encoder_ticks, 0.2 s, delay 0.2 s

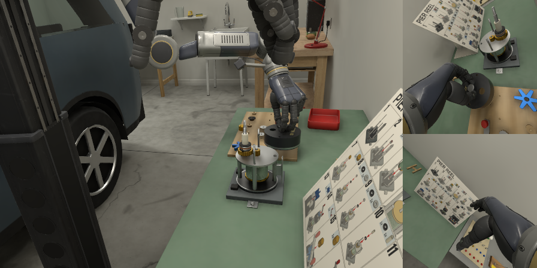R joints 93 49 -53 121 60 -100 1, 369 -393 1248, 0 0 -100, 100 0 0, 96, tips 15 -12 123, 21 106 124, 4 106 125, -13 107 122, -28 104 102. L joints -6 27 16 59 30 -78 -83, 525 123 947, 0 0 -100, -36 93 0, 14, tips 15 -32 124, 24 -60 125, 6 -60 125, -10 -42 56, -22 -42 51. Torso joints 817. Base. Camera 389 -649 1288, -11 90 -42, 99 8 -8
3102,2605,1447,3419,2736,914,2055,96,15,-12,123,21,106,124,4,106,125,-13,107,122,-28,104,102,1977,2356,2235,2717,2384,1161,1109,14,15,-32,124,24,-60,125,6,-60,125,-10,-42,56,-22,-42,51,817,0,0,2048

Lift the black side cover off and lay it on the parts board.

3102,2605,1447,3420,2736,914,2054,96,15,-12,123,21,106,124,4,106,125,-13,107,122,-28,104,102,1994,2372,2236,2616,2392,1223,1051,0,16,-48,119,22,-53,122,6,-53,121,-10,-42,57,-22,-42,51,817,0,0,2048
